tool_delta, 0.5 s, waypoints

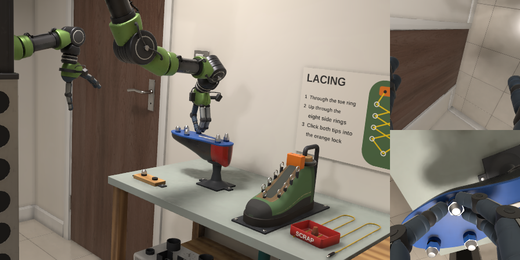R 36 326 1721, 1 100 0, 50 0 -87, 12, tips 0 -17 145, 12 9 146, -12 15 147. L -423 251 1856, 33 85 41, -53 53 -66, 126, tips 0 75 145, 12 -74 147, -12 -74 147. Base. Camera 1287, 1 19 98, 100 -6 0

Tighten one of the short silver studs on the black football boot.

R498500498501500459506t500500499i500506499m500503500 L500500499 B500500500
